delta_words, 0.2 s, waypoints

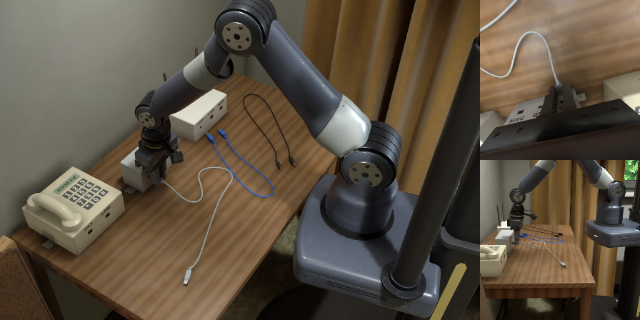R -187 1009 990, -4 100 2, -54 0 -84, 13. Camera 1842, 1 69 72, 100 -2 0

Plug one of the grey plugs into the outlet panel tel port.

R left 4 down 3 away 4 tipaway 0 close 6
